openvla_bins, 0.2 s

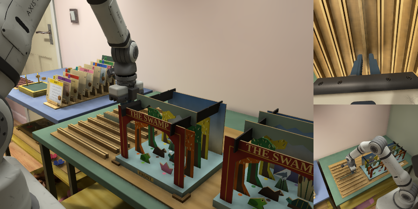R -97 45 915, 1 94 35, 68 -26 68, 15. Base. Camera 411, -1 -94 -34

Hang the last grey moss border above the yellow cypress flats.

128 137 133 128 128 128 35 128 128 128
